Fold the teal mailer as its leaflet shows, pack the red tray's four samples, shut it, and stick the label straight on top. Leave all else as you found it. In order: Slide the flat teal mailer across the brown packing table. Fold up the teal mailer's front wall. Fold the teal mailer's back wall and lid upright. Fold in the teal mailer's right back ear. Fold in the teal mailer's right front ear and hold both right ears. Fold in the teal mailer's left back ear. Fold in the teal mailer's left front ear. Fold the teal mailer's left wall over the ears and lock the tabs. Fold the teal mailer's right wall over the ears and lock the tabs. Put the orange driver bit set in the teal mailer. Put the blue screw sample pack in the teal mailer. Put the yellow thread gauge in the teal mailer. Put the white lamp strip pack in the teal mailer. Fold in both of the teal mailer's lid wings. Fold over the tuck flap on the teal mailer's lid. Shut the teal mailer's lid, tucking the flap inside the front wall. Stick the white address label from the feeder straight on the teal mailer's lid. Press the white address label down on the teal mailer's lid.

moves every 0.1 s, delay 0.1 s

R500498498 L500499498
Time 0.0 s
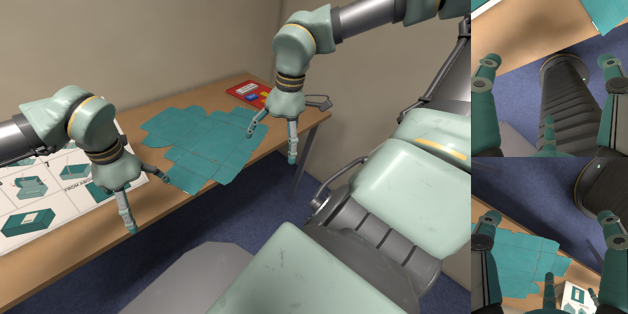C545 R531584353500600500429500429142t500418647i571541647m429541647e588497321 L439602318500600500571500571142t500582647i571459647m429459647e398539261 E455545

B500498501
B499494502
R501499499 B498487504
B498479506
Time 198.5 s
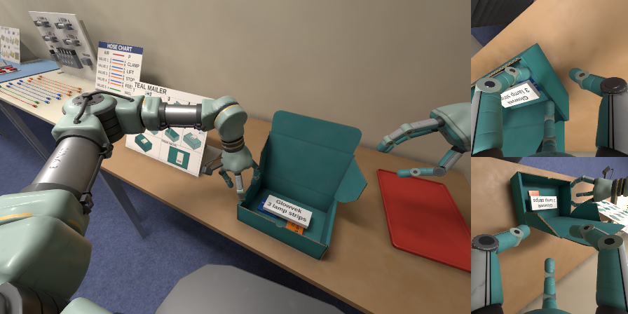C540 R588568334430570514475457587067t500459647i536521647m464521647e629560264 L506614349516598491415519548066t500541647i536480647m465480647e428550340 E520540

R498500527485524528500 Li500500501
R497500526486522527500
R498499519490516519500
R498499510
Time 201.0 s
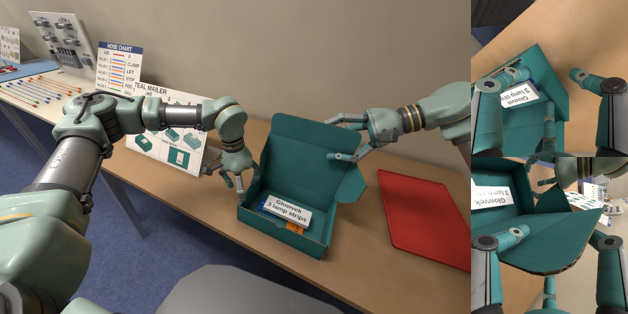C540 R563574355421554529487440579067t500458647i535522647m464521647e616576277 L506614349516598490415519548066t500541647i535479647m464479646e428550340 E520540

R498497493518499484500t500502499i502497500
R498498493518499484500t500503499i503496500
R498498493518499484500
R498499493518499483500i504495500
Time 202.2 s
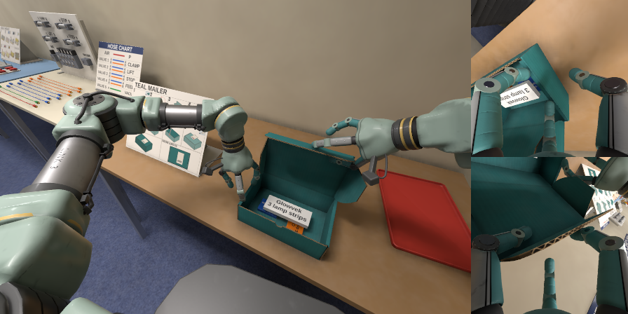C540 R560575348455563563449423539065t500462646i535523646m464521647e624578267 L507614349517598491415519549066t500541647i535480646m464480647e428550341 E520540

R497527503t500498501 Li500500502m499502501
R499506501499501499500t500497501
R503491500498496501500i501490500
R505481502496494504500i498489500 Li501499502
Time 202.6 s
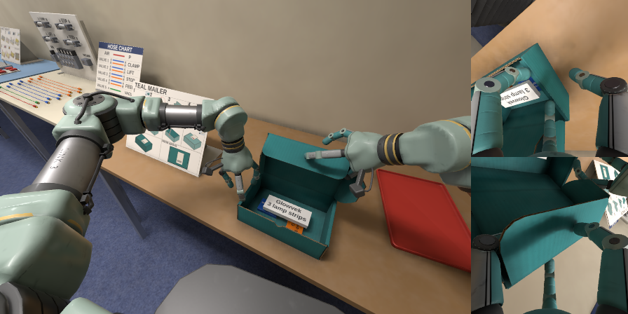C540 R560581348458563565450424542071t500460647i543523647m464521647e624580266 L507614349517598491415519549066t500541647i535480646m464480647e428550341 E520540

R507477505493494508500i495491500
R507477508490495512500i494491499
R507477504490496512500i493495499 Lm499502500
R508476492492497510500i493497499
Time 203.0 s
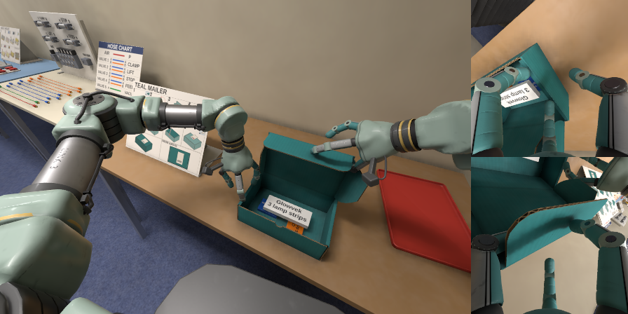C540 R561575349450564558453423544069t500459647i541516647m464521647e624577267 L507614349517598491415519549066t500541647i536480647m465480647e428550341 E520540

R511475478495498506500i495500500
R517478468i498505500
R527483465i500507500 Lm498502501
R538492467
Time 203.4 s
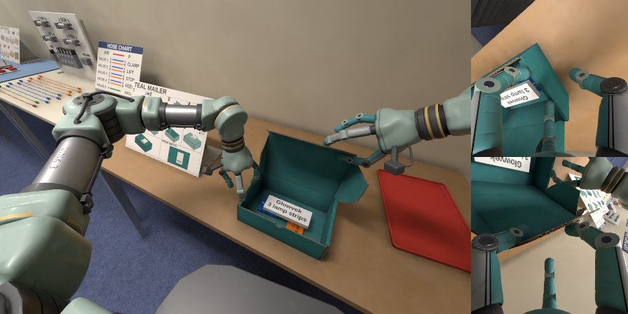C540 R565567342442563552459423548064t500459647i534515647m464521647e628573263 L506614349517598491415519548066t500541647i536479647m465479646e428550340 E520540

R547499470 Li500499501
R551504473
R548507480499498498500
R539511491497494494500
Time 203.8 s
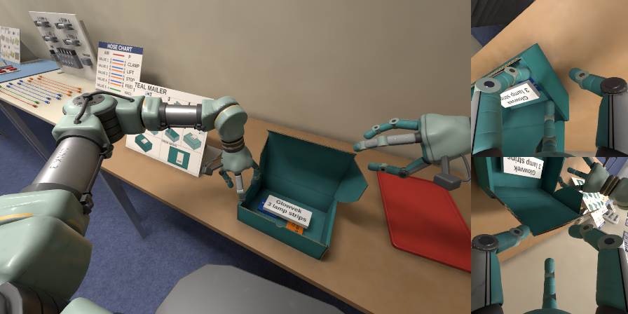C540 R578566334442563552459423548066t500459647i535520646m464521647e634573253 L506614349517598491415519548066t500541647i536480646m465479647e428550341 E520540

R529516503495490490500
R521519512494487487500
R517521516494485485500 Li500499502
R516521517494485484500
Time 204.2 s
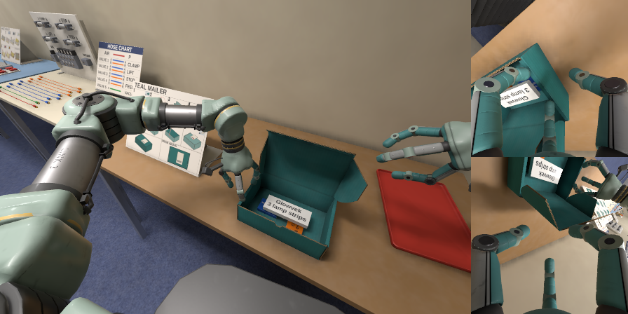C540 R590571332444570544448428547066t500459647i535520646m464521647e636569250 L506614349517598491415519549066t500541647i536480646m465480647e428550341 E520540

R513517514494487487500
R508510509 Li499499502
R503504504498497496500
hold
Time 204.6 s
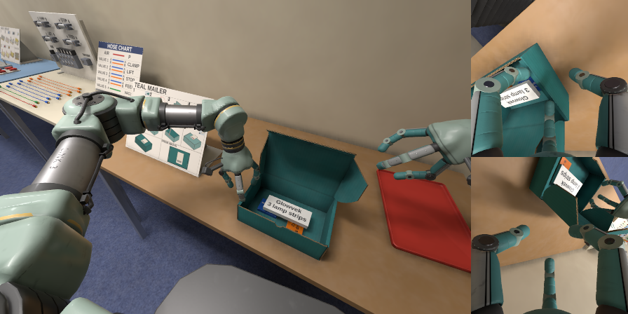C540 R595577337449580531432440542066t500459647i535520646m464521647e634562256 L506614349517598491415519549066t500541647i536480646m465480647e428550340 E520540

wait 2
Lm498501500
hold
R499499501
hold
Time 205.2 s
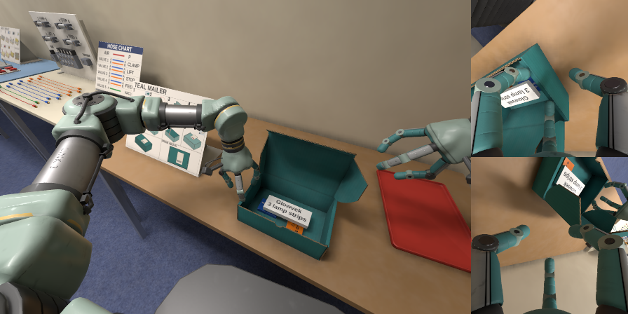C540 R595578337450581531431441542066t500459647i535520646m464521647e633562257 L506614349516598490415519548066t500541647i535479647m464479646e428550341 E520540

hold
hold
R495515499500499500500
R490530499500498500500 Lm498502501
R484539499500496500500
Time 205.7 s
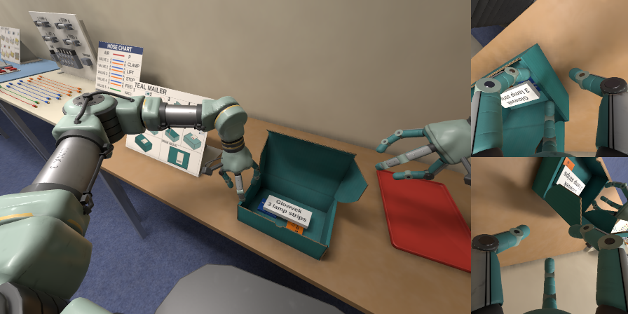C540 R594580337450581530431441542066t500459647i535520646m464521647e633562257 L506614349516598490415519548066t500541647i535479647m464479646e428550341 E520540

R480535499500496500500
R475522500500495500500 Li500499501
R470511501500496500500
R468503505500496500500
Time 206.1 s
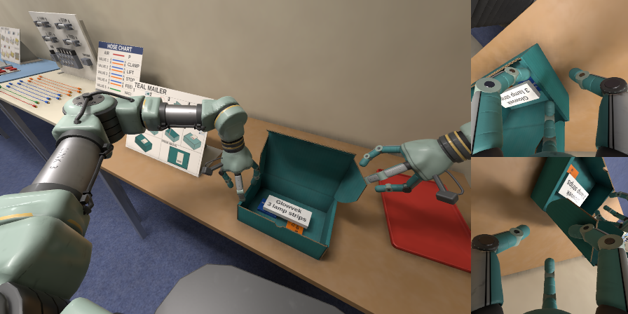C540 R588591337448581528429441539066t500459647i535520646m464521647e632570257 L506614349516598491415519549066t500541647i535480646m464480646e428550341 E520540

R467501506501497499500 Lm498502501
R467503494506498496500i501501501
R468507478513499493500i501502501e503521486 Li500499502
R472511468518499490500i502504501
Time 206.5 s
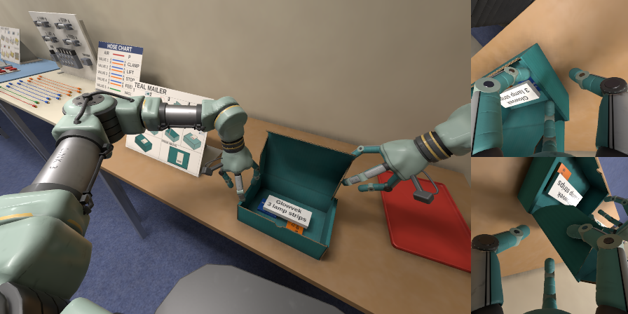C540 R576592336450581531425442533065t500459647i535518646m464521647e630573259 L506614349517598491415519549066t500541647i536479646m465480646e428550340 E520540

R477513467519498489500
R483514473519497489500i502504500
R487516478518496489500m502499500 Lm498501501
R490518482517496489500i501504500m504499500
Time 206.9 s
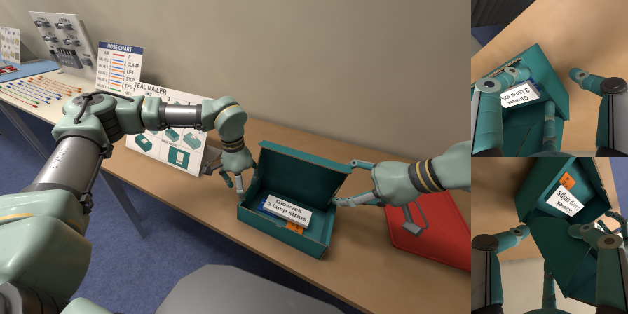C540 R570596327460578548418446518069t500459647i536520647m460521647e633580250 L506614349516598491415519549066t500541647i536480646m464480647e428550341 E520540

R491518485514495490500m506499500 L499510499500499501500
R493516487509495492500m507499500 L498512500497500495500
R495514489504495495500i500501501m509499500 L497513500493500488500
R496512491499495497500m510498500 L495515501490500483500i500498502
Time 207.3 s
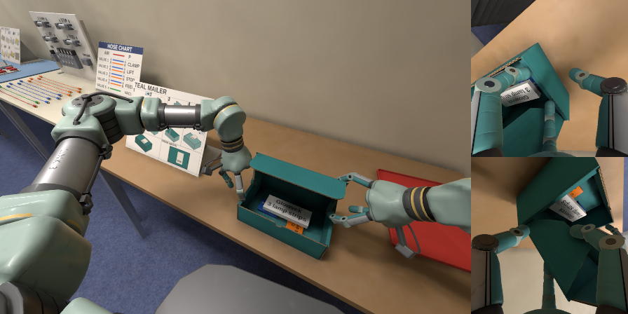C540 R568601323465575556412453507071t500459647i537522647m460522647e634584244 L506614349522597487416525548066t500541647i536480647m465480647e425552340 E520540

R496512492496494498500m510498499 L495515501490500482500
R497512493492491498500i499500500m511497499 L497514500493500487500
R499512493489488499500
R501512494485485500500i496500499m511497499
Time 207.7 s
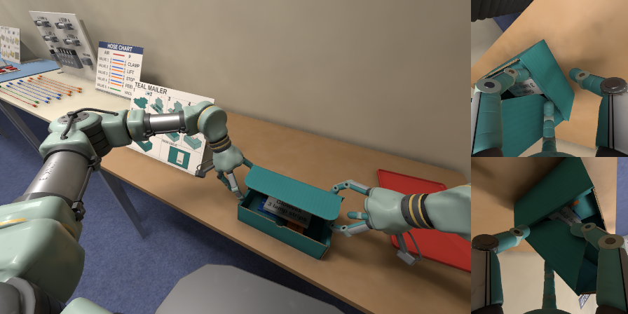C540 R568604320463577551411455503071t500459647i540521648m462522647e635584243 L506615349538590478422544545067t500541647i535477647m464478647e419558337 E520540

R502512494483484501500i494501499m511496499 L501510498
R501513495482485503500i491501498m513495499 Li501502501m499503501
R500514494481486504500i490501498m516494499 Lm498504501
R500513496481488505500i493501499m514494499 Li501504501
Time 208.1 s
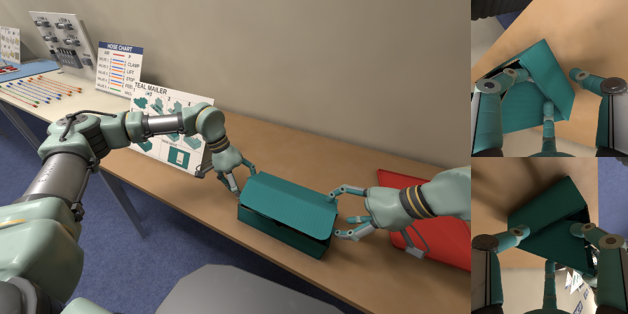C540 R567608318454583531412453495068t500459647i536521647m463523647e635581246 L506615350539589478423545545068t500541647i535476647m465477647e417559337 E520540

R500512495482489506500i499500500m511494498 Li501505500
R500509496487493505500i502499501m509494498 Li501506500m498506501
Rm508494498
Li500507500
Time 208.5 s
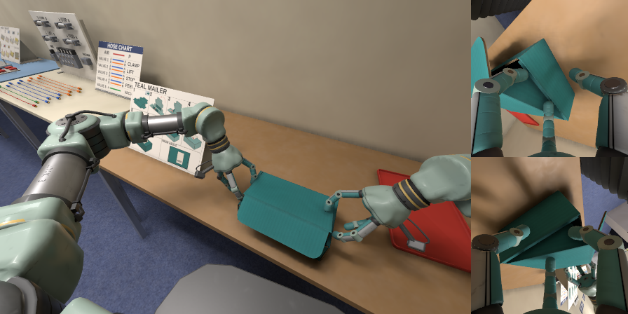C540 R567611316446584512416446494065t500459647i534520647m467521647e633581251 L506615349540589478423545545067t500541647i536477647m465478647e417560337 E520540

Ri501500500m507494498 Lm497506500
Li500507500
Rm507494498 Li500508500
Rm507494498 Lm497506501
R502490499498500497500t500497500i503502500m504496499 L499505500
R503471499497500494500m503496499 L497497503i500508501
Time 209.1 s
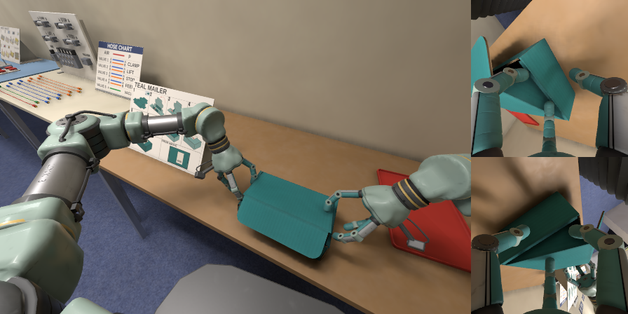C540 R567611316446583511416446494066t500459647i535520647m466521646e633581251 L506615349540589478423545545067t500541647i536478646m465479646e417560337 E520540

R504450500497500490500t500495500i505503500m499498499 L496493512502504502500i500509501
R504438500497500489500m493504501 L497493526504510500500i500508500
R503435500497500488500t500495500i505503500m490507501 L500495537507515497500i499501500m501499500
R502436499497501488500m491506501 L503499543508519496500i499495500m503496500
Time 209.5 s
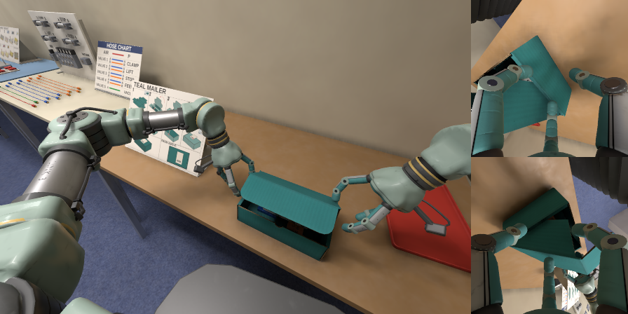C541 R569594316456590508410456496075t500453647i540523647m463521646e632566257 L505614356538590478427544552065t500541647i536486647m462484647e419558337 E520540

R496443503498501487500t500494500i505503500m492505500 L509504544509520495500m503496499
R486453508498501487500t500495500i504502500m494504500 L517510541509521495500i500496499
R471467515498500487500 L524515536510521495500
R457479520497500488500m498501500 L527518532510520495500
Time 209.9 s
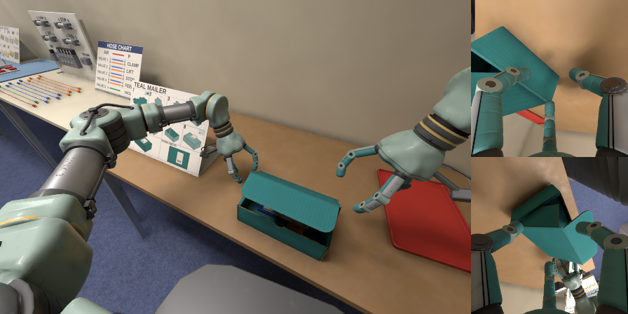C540 R567579317468595506405468498088t500448647i545526647m455526647e629553264 L509616368538590477442542569065t500541647i535481647m465480647e427558340 E520540

R447488523498500488500 L526518521508517496500
R442493524498501488500 L524517505
R440494524498501488500 L518513493503505499500
R439495524498501487500 L511506491
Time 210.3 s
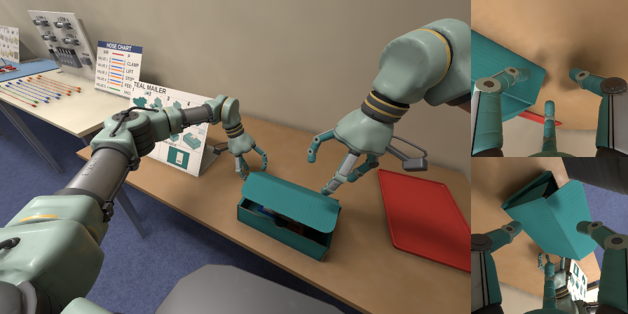C541 R551575325482598503402482499089t500447647i545526647m454526647e615542279 L517622374538590477457539582065t500541647i535480646m465480646e440561342 E520540

R439495524498500487500
R439495525499500487500
R450496520499501490500
R469497512
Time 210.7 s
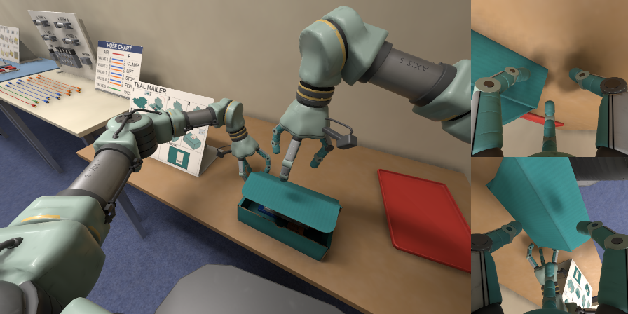C541 R531573334497600500400497500089t500447647i545526647m454526647e592533293 L519623373538590478458538582065t500541647i535480646m465480646e442562342 E520540

hold
hold
hold
hold
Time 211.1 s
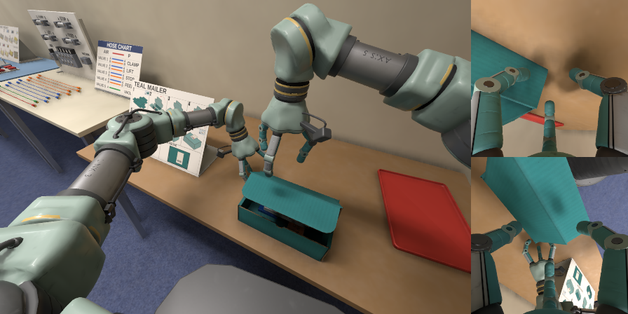C541 R526573336500600500400500501089t500447647i545526647m454526647e582530296 L520623373538590478458538582065t500541647i535480646m465480646e442562342 E520540

hold
hold
R500499498 L500499498
hold
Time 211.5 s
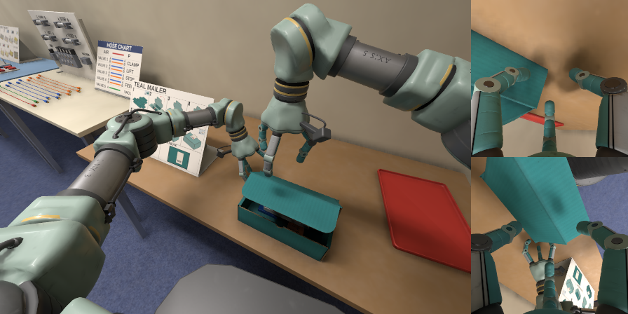C541 R526573336500600500400500501089t500447647i545526647m454526647e582530296 L519623373538590478458538582065t500541647i535480646m465480646e442562342 E520540

R501499497
hold
hold
hold
R500517497500499500500 L501500493
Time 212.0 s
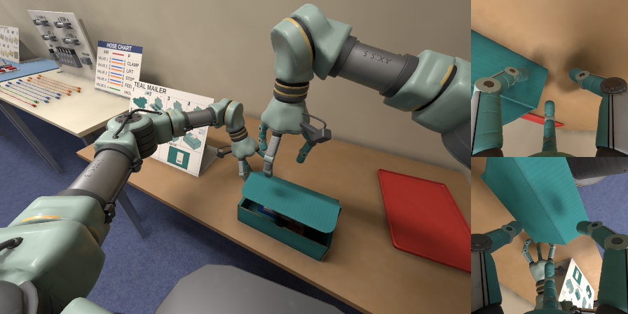C541 R526573336500600500400500501089t500447647i545526647m454526647e582530296 L519624373538590478458538582065t500541647i535480646m465480646e442562342 E520540

R499534495 L502501488
R498545494502499499500 L500502485
R498542493504500498500 L498501487
R498533493506500497500
